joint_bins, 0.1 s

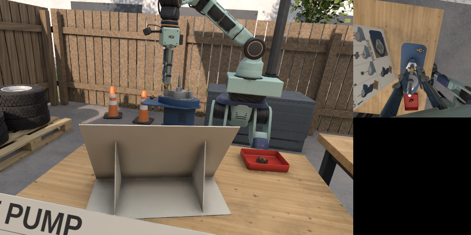R joints 87 52 73 90 -51 77 -119, 418 -358 334, 0 0 -100, -93 -38 0, 25. Torso joints 388. Base. Camera 1276 -177 479, -93 -14 -33, -17 98 7

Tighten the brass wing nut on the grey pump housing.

129 133 134 129 122 132 92 46 128 128 128 128
